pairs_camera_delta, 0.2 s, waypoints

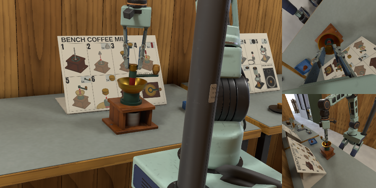R -25 -107 1236, -6 95 30, -100 -7 1, 29. Base. Camera 506, 7 -95 -31

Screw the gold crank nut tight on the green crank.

position x=-1 y=+0 z=+0 rotation rx=+0.0 ry=+0.1 rz=+0.1 grip=-9 | base forward=+0 left=+0 turn_left=+0.0
